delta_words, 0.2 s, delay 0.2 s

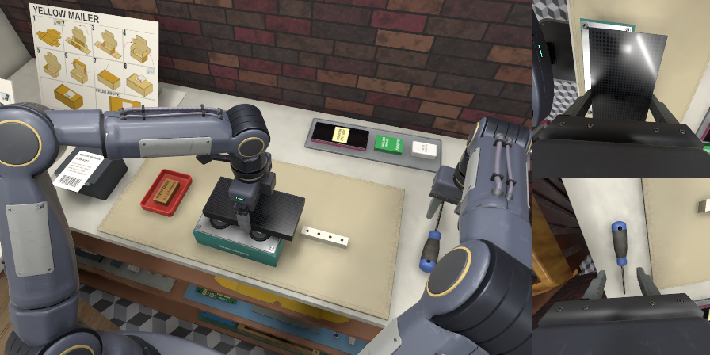R 347 649 389, 0 100 -1, -89 0 45, 55. L -51 639 422, -1 100 0, 32 0 95, 96. Base. Camera 1542, -3 79 61, 100 4 0

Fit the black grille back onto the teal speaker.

R right 0 L left 19 down 7 near 15 cw 1 close 10 B500500500
